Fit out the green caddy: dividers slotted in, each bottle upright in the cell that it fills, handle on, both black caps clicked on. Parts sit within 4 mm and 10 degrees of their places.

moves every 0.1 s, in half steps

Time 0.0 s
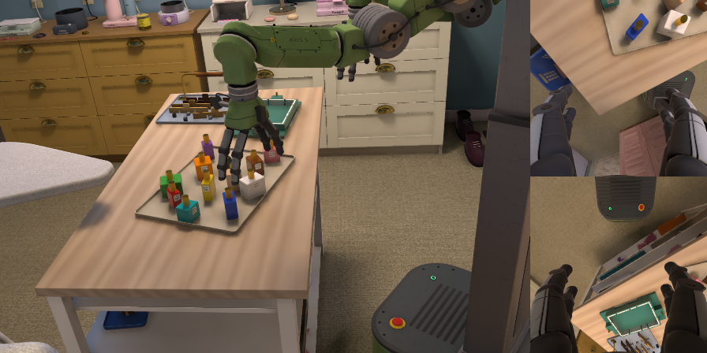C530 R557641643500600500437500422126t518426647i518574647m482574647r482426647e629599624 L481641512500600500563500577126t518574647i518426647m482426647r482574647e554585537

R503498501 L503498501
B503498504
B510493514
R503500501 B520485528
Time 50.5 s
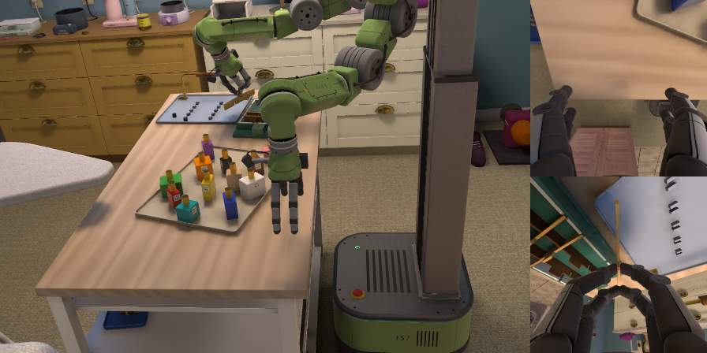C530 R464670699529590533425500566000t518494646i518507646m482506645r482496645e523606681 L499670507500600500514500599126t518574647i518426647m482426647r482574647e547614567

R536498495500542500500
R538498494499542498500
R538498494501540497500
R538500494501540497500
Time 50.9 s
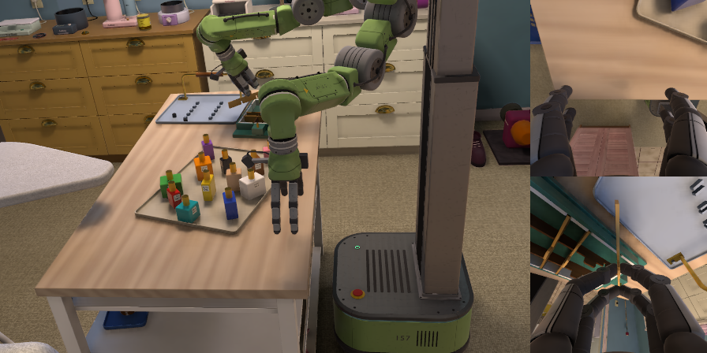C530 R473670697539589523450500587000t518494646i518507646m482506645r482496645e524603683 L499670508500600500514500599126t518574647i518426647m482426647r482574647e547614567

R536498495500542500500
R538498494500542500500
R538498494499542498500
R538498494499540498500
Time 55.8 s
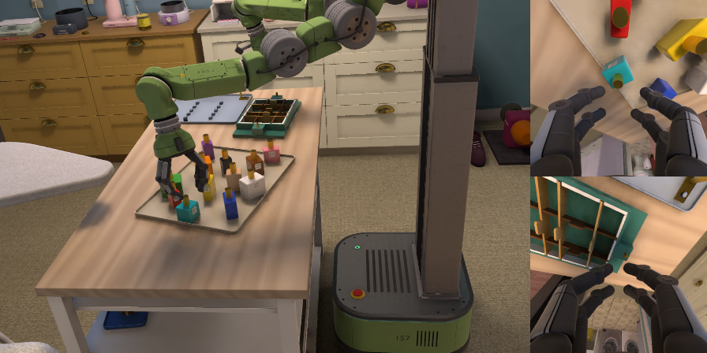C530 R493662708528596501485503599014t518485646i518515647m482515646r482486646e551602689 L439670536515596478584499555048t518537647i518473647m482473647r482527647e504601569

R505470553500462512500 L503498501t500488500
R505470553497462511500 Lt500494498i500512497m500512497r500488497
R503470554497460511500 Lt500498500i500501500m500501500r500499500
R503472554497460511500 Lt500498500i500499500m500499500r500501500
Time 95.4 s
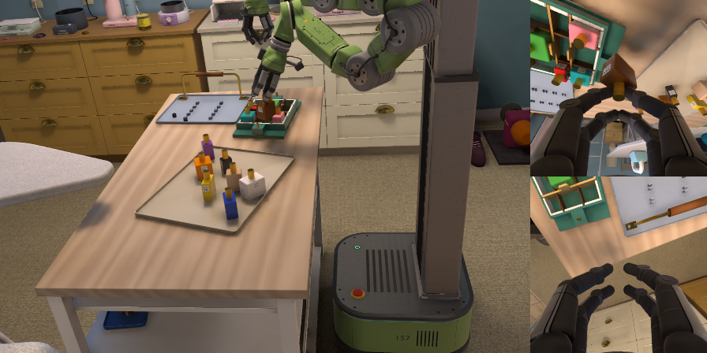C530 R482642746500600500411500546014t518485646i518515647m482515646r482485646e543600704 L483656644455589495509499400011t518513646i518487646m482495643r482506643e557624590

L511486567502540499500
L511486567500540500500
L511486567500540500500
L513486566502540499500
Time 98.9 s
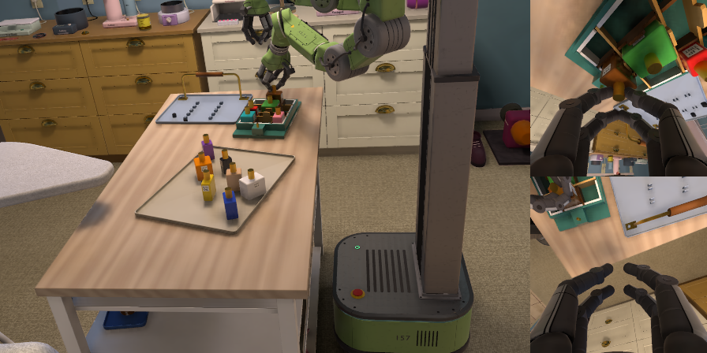C530 R482642747500600500411500546014t518485646i518515647m482515646r482485646e543600704 L490670701476590537416500446011t518513646i518487646m482495643r482506643e545625612

L502514499
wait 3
Lt500492497i500511496m500507497r500493497
Lt500501500i500501500m500501500r500499500
L501498497i500499500m500499500r500501500
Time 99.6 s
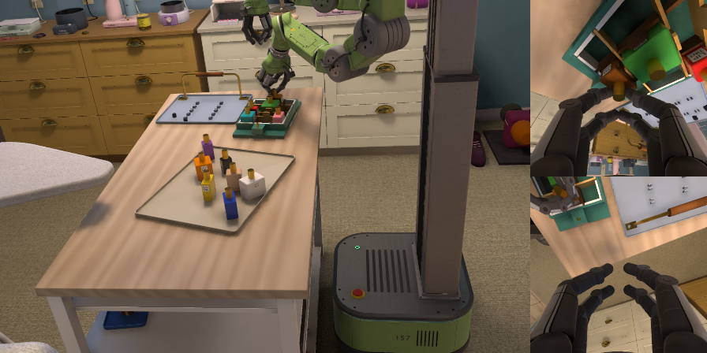C530 R482642746500600500411501546014t518485646i518515647m482515646r482485646e543600704 L490672701476590537416500446013t518515646i518486646m482494644r482507643e545625612

L501492497t500501500i500498500m500499500r500502500
L502466499t500501500i500498500m500498500r500502500
L500442493t500502500i500498500m500497500r500502500
L491448464497504499500t500508500i500493500m500488501r500510501
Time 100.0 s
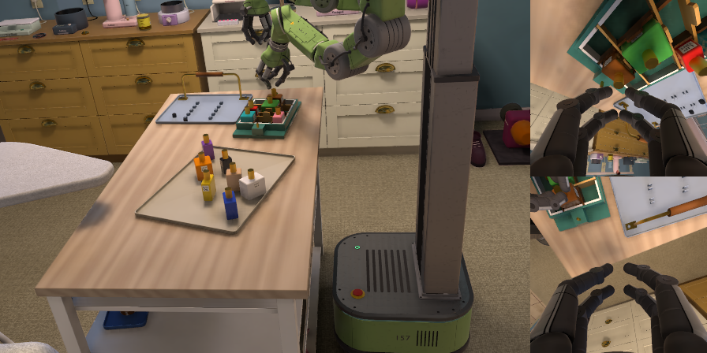C530 R482642747500600499411501546014t518485646i518515647m482515646r482485646e543600704 L490665700476590537416500446018t518517646i518483646m482491644r482509643e545624613

L478472430496506498500t500507500m500487502r500512502
L468490405496508498500m500488502r500512502
L462498395495510496500m500493502r500508502
L462502390494510497500
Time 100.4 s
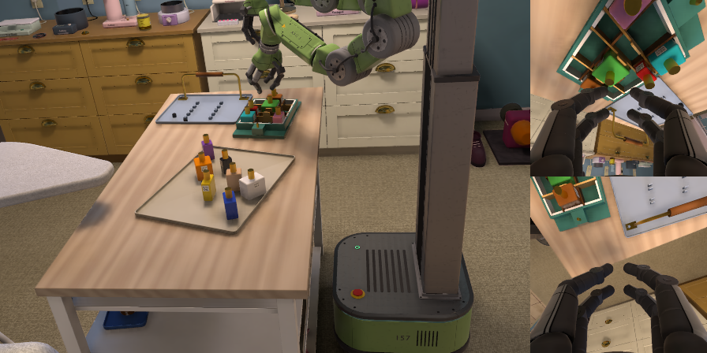C530 R482642746500600499411501546014t518485646i518515647m482515646r482485646e543600704 L484663684480591536413500451030t518523646i518477646m482479646r482521646e545624604

L462504390494510497500
L465504391494510497500m500499500
L464504394495510499500
L463506392495510499500
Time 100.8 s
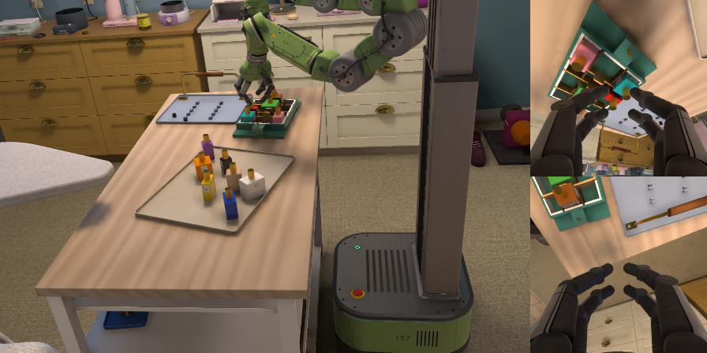C530 R482642747500600499411501546014t518485646i518515647m482515646r482485646e543600705 L476664659484593534409500458030t518523646i518477646m482477646r482523646e547625596

L463504392494510497500
L462504390492510498500
L462504390492510498500
L465504391494510497500
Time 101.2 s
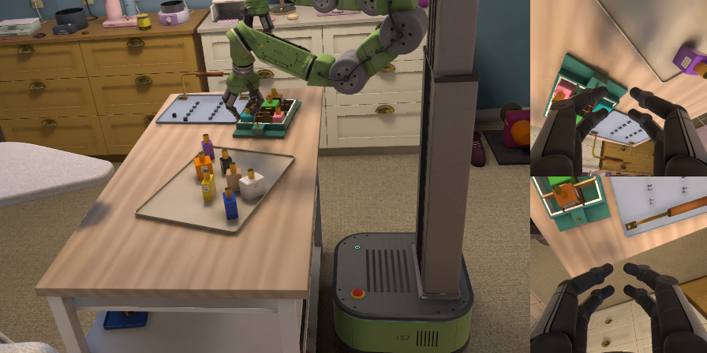C530 R482642746500600499411500546014t518485646i518515647m482515646r482485646e543600705 L468665637489594531406500465030t518523646i518477646m482477646r482523646e546625591

L464504394495510499500
L464504394493510500500
L465504396493510500500
L467506399493508500500
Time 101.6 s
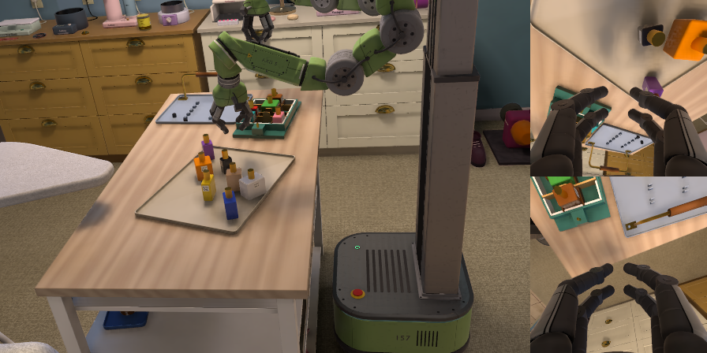C530 R482642746500600500411500546014t518485646i518515647m482515646r482485646e543600704 L461666615492596528404500472030t518523646i518477646m482477646r482523646e541624588

L469508407495508499500
L473512418495506499500
L478514434495506499500
L488508463
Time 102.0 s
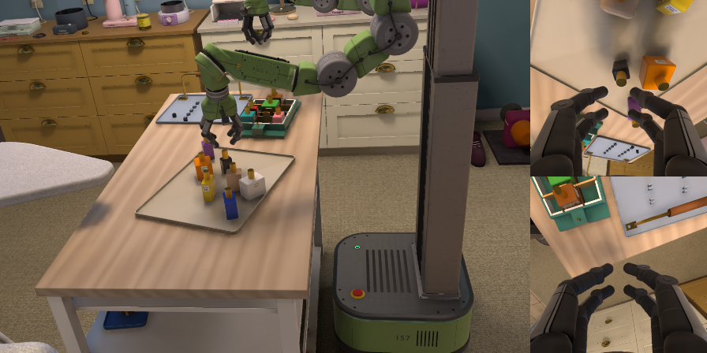C530 R482642746500600500411500546014t518485646i518515647m482515646r482485646e543600704 L456668601495596526403501476030t518523646i518477646m482477646r482523646e535623585

L496502486
hold
L503498501
hold
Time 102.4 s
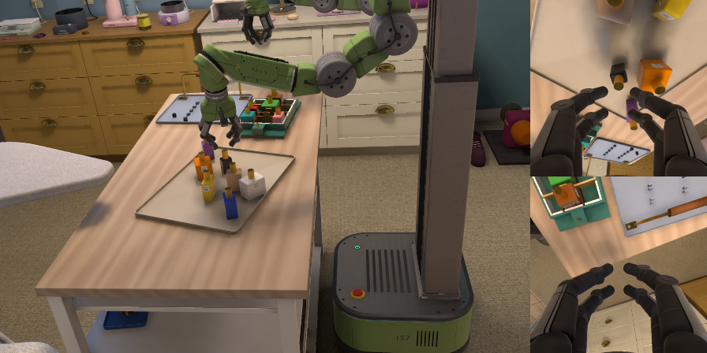C530 R482642746500600500411500546014t518485646i518515647m482515646r482485646e543600704 L455669599495597525403501477030t518523646i518477646m482477646r482523646e534623584

hold
hold
L501500502
hold
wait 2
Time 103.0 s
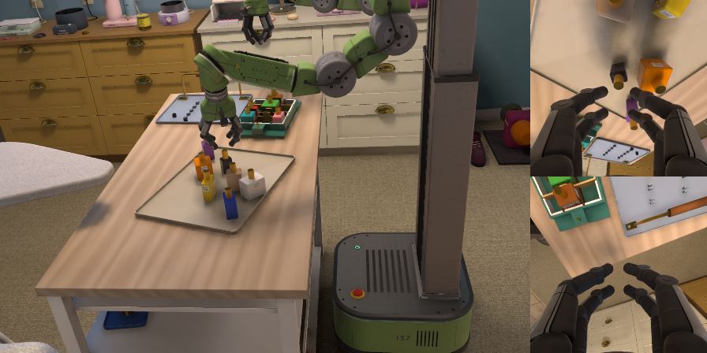C530 R482642746500600500411500546014t518485646i518515647m482515646r482485646e543600704 L455669600495597525403501477030t518523646i518477646m482477646r482523646e534623584

L502510499t500495500i500505500m500505500r500495500
L503524498t500490500i500510500m500511500r500490500
L503532498t500489500i500511500m500511500r500489500
L502532499t500498499i500504499m500504499r500496499
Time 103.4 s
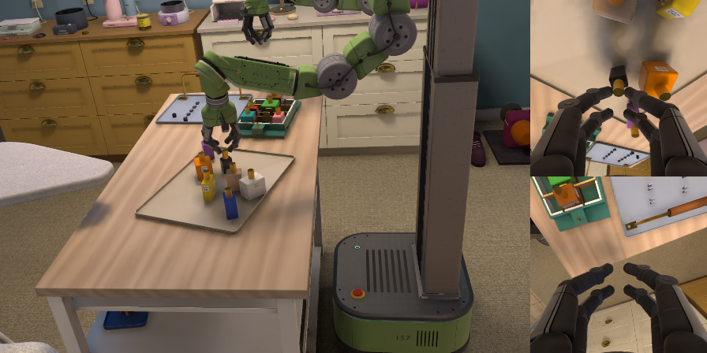C530 R482642746500600500411500546014t518485646i518515647m482515646r482485646e543600704 L455673599495597525403501477014t518515646i518484646m482485647r482515646e535624584

L502520499t500494497i500511496m500510496r500490496
L502510499499500503500t500488495i500519492m500517492r500483492
L502500499t500485494i500521491m500519491r500481491
hold
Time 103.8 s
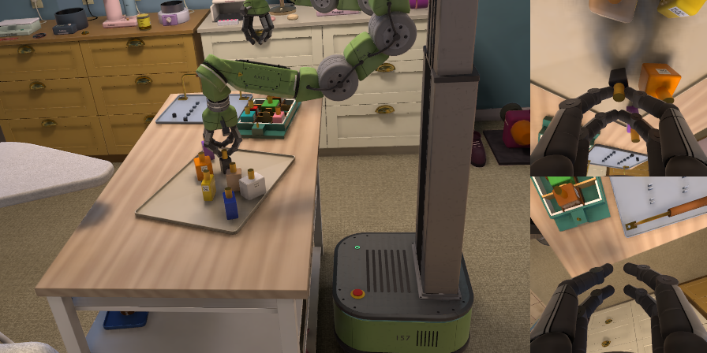C530 R482642746500600500411500546014t518485646i518515647m482515646r482485646e543600704 L455676599494597525403500477011t518514646i518487645m482494643r482506643e536625584

L506496503t500485494i500521491m500513494r500487494
L516472523500506500500
L529448546500514500500
L541440571500522500500
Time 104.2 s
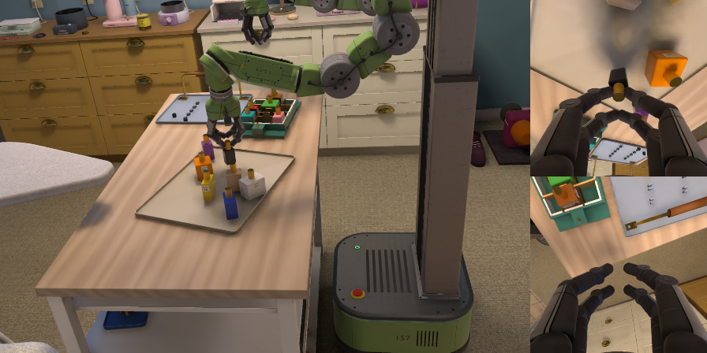C530 R481642746500600500411501546014t518485646i518515647m482515646r482485646e543600704 L458671604495597525402499481011t518513646i518486646m482494643r482505643e537624586

L554448589502526499500
L559456598502528499500
L560464599500530500500
L561468601500530500500
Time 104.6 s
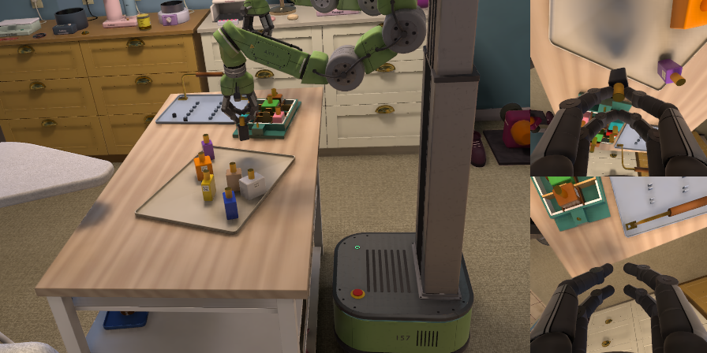C530 R482642746500600500411501546014t518485646i518515647m482515646r482485646e543600704 L470661625499597525400499502011t518513646i518486646m482494643r482505643e542621589

L562468603502530499500
L563468600501530497500
L561468601501530497500
L561468601502530499500
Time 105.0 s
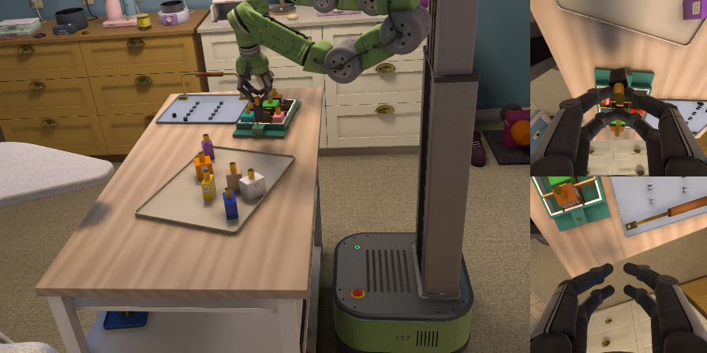C530 R482642746500600500411501546014t518485646i518515647m482515646r482485646e543600704 L483655646505597524403500523011t518513646i518486646m482494643r482505643e543618594

L560470599502530499500
L558478596502530499500
L557490590502528499500
L552510581502524499500
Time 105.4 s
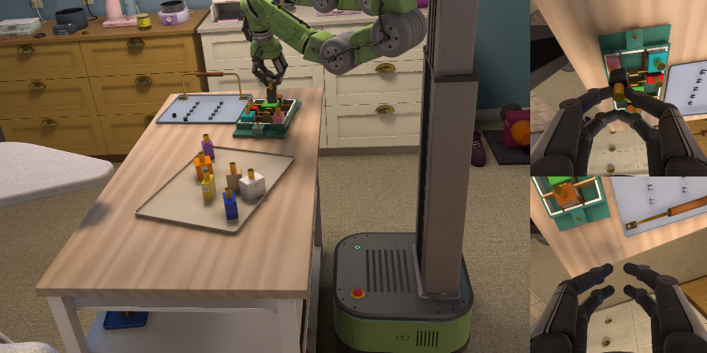C530 R482642747500600500411501546014t518485646i518515647m482515646r482485646e543600704 L494652666510597522409500542011t518513646i518486646m482494643r482505643e542615601

L545528569502520499500
L528546544502514499500
L515554521
L505538504503502501500
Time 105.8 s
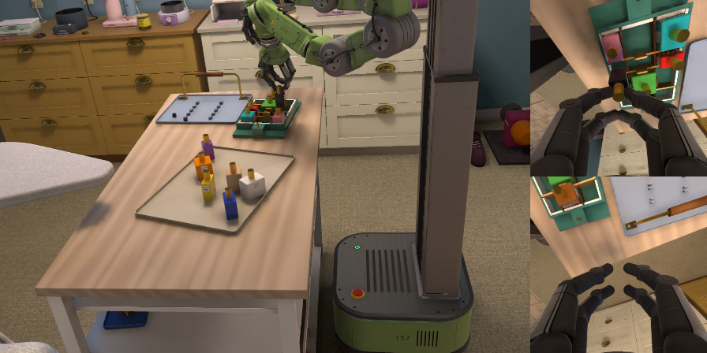C530 R482642747500600500411500546014t518485646i518515647m482515646r482485646e543600704 L499661674513597521413501549011t518513646i518486646m482494643r482505643e542618606

hold
hold
hold
hold
hold
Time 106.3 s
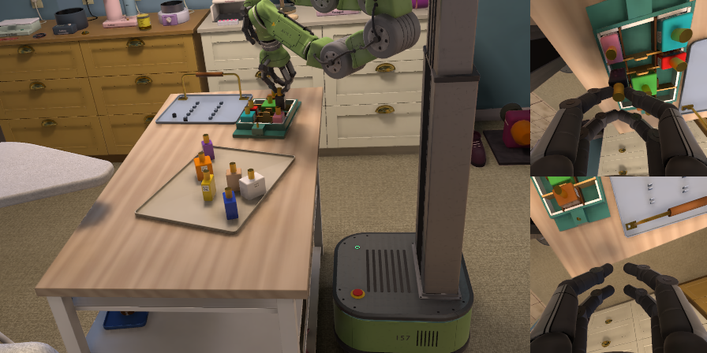C530 R482642746500600500411500546014t518485646i518515647m482515646r482485646e543600704 L499662674512597522413500549011t518513646i518486646m482494643r482505643e542620605

hold
L502500496
hold
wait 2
L501504497502494499500
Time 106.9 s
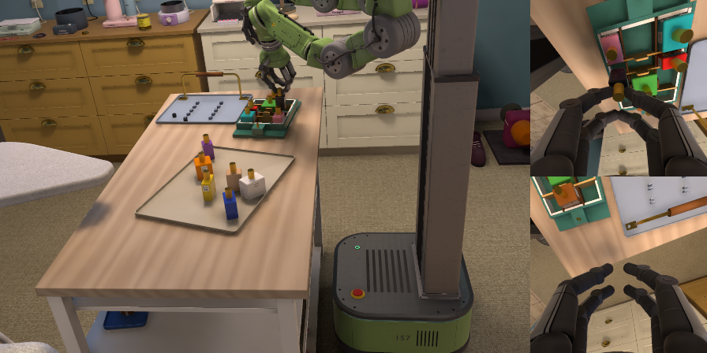C530 R482642746500600500411500546014t518485646i518515647m482515646r482485646e543600704 L499662674512597522413500549011t518513646i518486646m482494643r482505643e543620605

L501512497502490499500
L501526497502492499500
L502536499
L501542497
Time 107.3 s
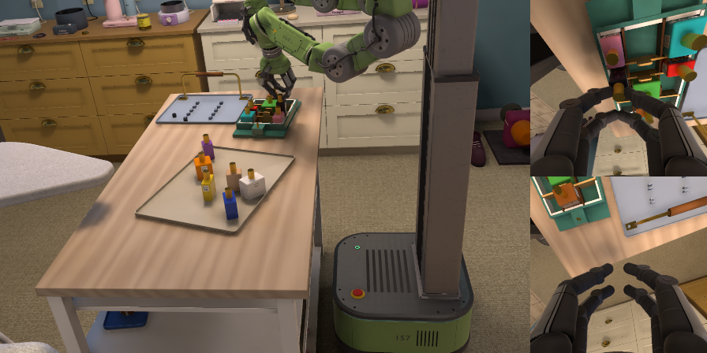C530 R482642746500600500411500546014t518485646i518515647m482515646r482485646e543600704 L499668674512596524411500545011t518513646i518486646m482494643r482505643e543622604

L501540497
L501524497
hold
L503500498
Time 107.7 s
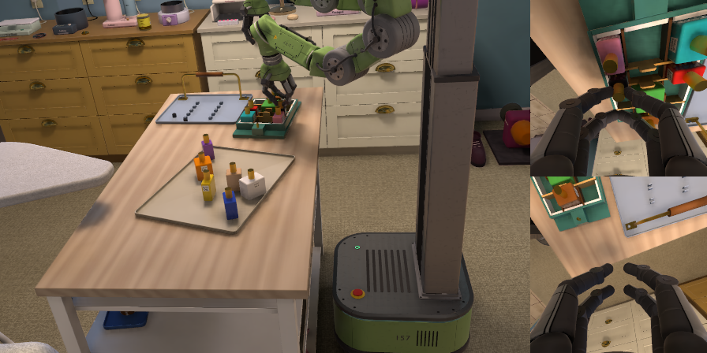C530 R482642747500600500411501546014t518485646i518515647m482515646r482485646e543600704 L499673674512596524411500545011t518513646i518486646m482494643r482505643e544624604

L503500498
Lt500489495i500516493m500510495r500490495
L501498497t500496499i500506498m500503499r500497499
Lt500501500i500499500m500499500r500501500
L502496499t500501500i500499500m500499500r500501500
L502492499t500502500i500498500m500498500r500502500
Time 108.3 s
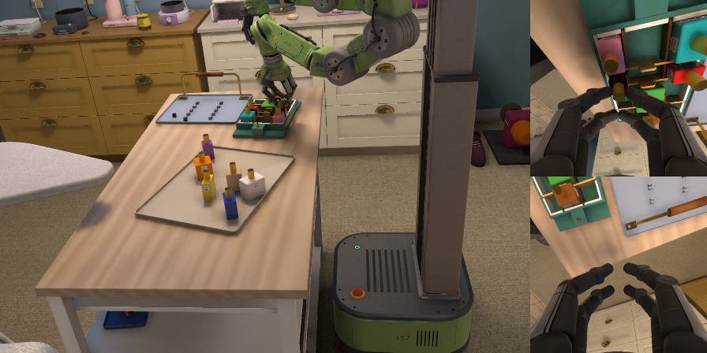C530 R482642747500600500411501546014t518485646i518515647m482515646r482485646e543600704 L499672674512596524411500545015t518515646i518484646m482493644r482507643e544624603

L503468498t500502500i500498500m500498500r500502500
L498442492t500506500i500495500m500492501r500507501
L479448468500498500500t500507500i500494500m500488502r500512502e491486496
L457470442500494500500i500494500m500488502r500512502e488494486
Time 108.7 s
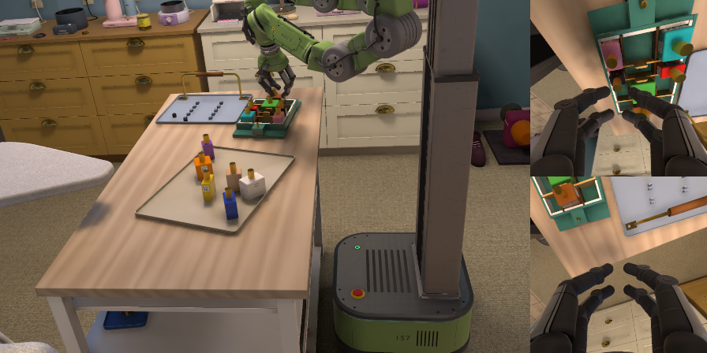C530 R482642747500600499411500546014t518485646i518515647m482515646r482485646e543600704 L496664670512596524410500544026t518521646i518479646m482484645r482515645e543621603

L441490419499492498500t500503500m500491502r500509502e487502478
L436496410500492500500r500506501
L439500415498492501500m500497501r500503501
L446502423498492501500
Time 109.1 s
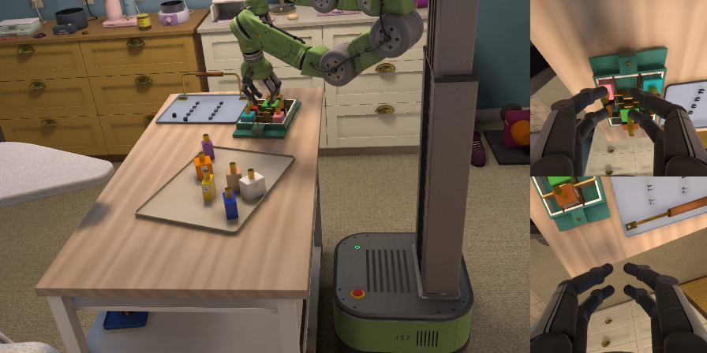C530 R482642746500600500411501546014t518485646i518515647m482515646r482485646e543600704 L485663655511596525408500539030t518523646i518477646m482478646r482522646e541622598

L448502419498492501500
L448502410498492501500r500501500
L449502400498490501500
L457502393498490501500
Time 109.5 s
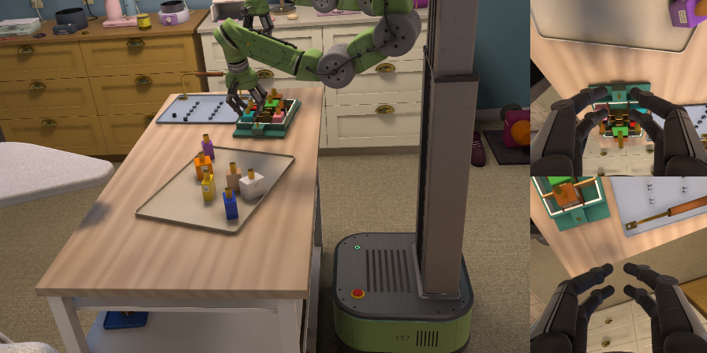C530 R482642747500600499411500546014t518485646i518515647m482515646r482485646e543600705 L474664637509596525406500534031t518523646i518477646m482477647r482523646e538621594

L465504388500490500500
L476504387498490501500
L488504384498490501500
L497502384498490501500
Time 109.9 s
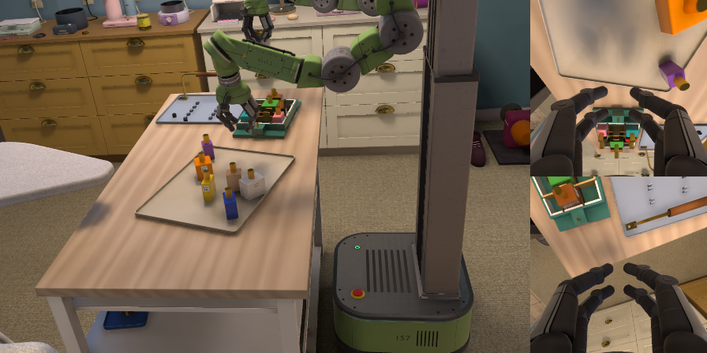C530 R482642746500600500411500546014t518485646i518515647m482515646r482485646e543600705 L469665614507596526404500527031t518523646i518477646m482477647r482524646e539621588

L507502385498490501500
L514502385498492501500
L520502387498492501500
L524502389497492499500
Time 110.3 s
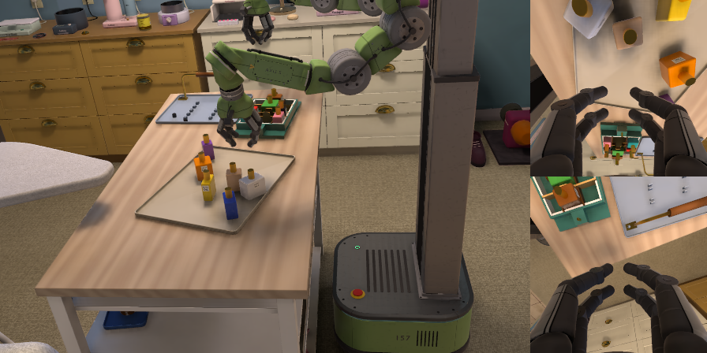C530 R482642746500600500411500546014t518485646i518515647m482515646r482485646e543600705 L471665588505596526402499520031t518523646i518477646m482477647r482524646e542621583

L525506395497492499500
L522506402497492499500
L520510415497494499500
L515512431498494501500
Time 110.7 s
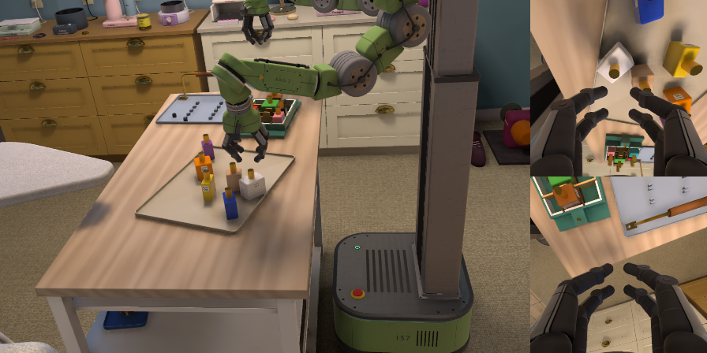C530 R482642746500600500411500546014t518485646i518515647m482515646r482485646e543600705 L475667571504597526401500515031t518523646i518476646m482477647r482524646e544621579

L509510460
L505504485
hold
L503498501499500498500
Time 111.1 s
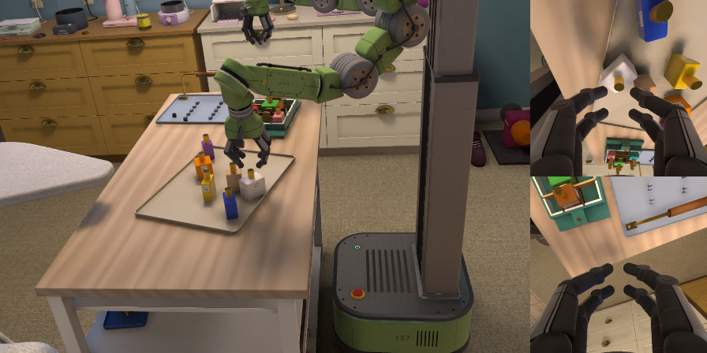C530 R482642746500600500411500546014t518485646i518515647m482515646r482485646e543600705 L476668566503597526401500514031t518523646i518476646m482477647r482524646e545622578

hold
hold
L501512502t500498500i500502500m500503500r500498500
L500524504t500492500i500508500m500508500r500492500
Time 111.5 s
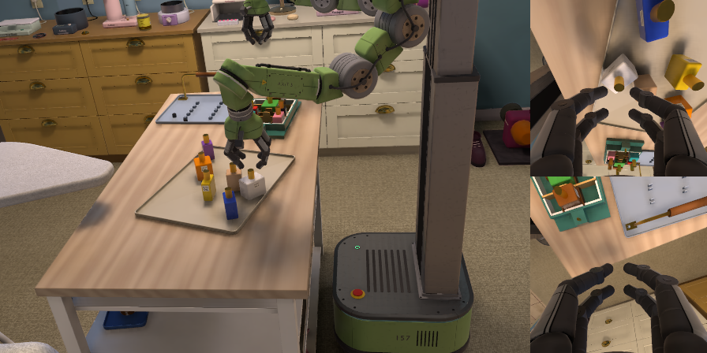C530 R482642746500600500411500546014t518485646i518515647m482515646r482485646e543600704 L476670566504597525401500514029t518522646i518477646m482478647r482523646e544622578

L502534503t500488500i500512500m500512500r500489500
L503532501t500495500i500505500m500504500r500495500
L502520499t500496499i500507498m500508498r500493498
L502508499t500491496i500514494m500514494r500487495
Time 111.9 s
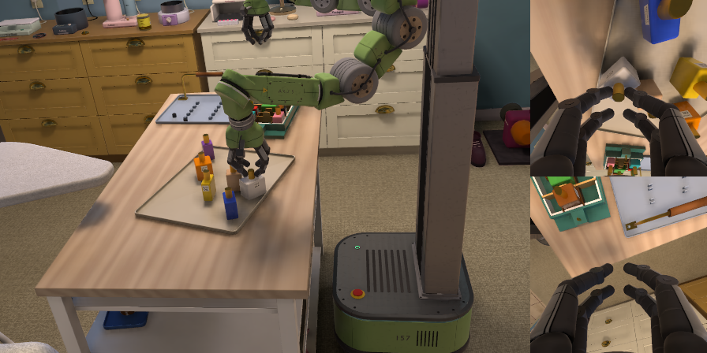C530 R482642746500600500411500546014t518485646i518515647m482515646r482485646e543600704 L476675566504597525401501514013t518514646i518485646m482488646r482514645e545626578

Lt500485493i500522490m500521490r500479491
Lr500483492
Lt500485493i500522490m500514493r500486493
hold
hold
L503498501
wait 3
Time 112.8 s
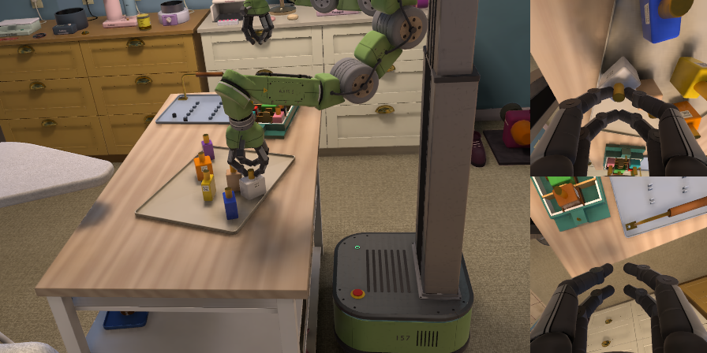C530 R482642746500600500411500546014t518485646i518515647m482515646r482485646e543600704 L476675566504597525401500514011t518513646i518486646m482495643r482506643e545626578

L503460501
L502418499
L499388498
L497386499
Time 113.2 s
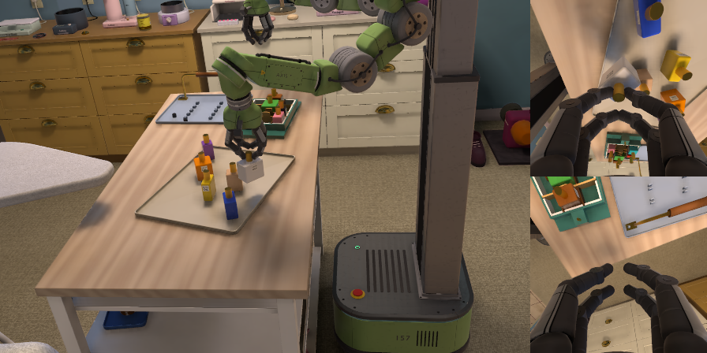C530 R482642746500600500411501546014t518485646i518515647m482515646r482485646e543600704 L476662566504597525401500513011t518513646i518486646m482495643r482506643e544618578

L485412502500498500500
Re498502501 L473448509500494500500e476450495
L466478541500490500500e480478505
L466490577500488500500e488496516
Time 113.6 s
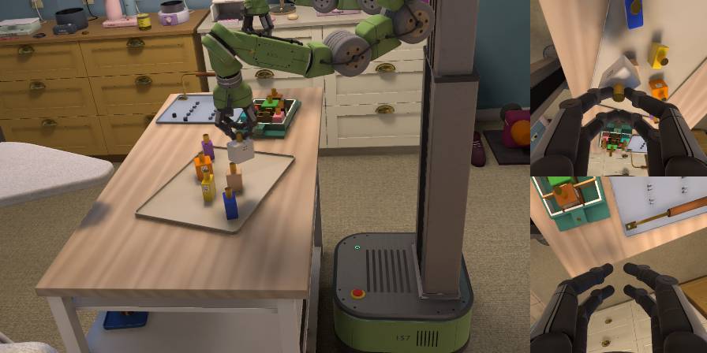C530 R482642746500600500411500547014t518485646i518515647m482515646r482485646e543600705 L471649570503597525400500510011t518513646i518486646m482495643r482506643e541608578

L472496595500486500500e494506522
L477492596501486502500e494502522
L482494601501484502500
L484494609503484501500
